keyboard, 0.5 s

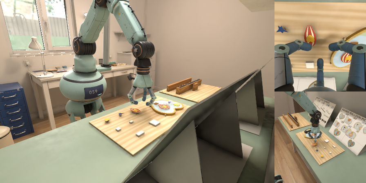R 28 278 651, 0 100 1, 96 -1 27, 46, tips 0 -31 132, 27 15 132, -27 15 132. Base. Camera 335, 0 32 95, 100 -1 0

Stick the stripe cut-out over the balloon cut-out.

> a26 f1 s9
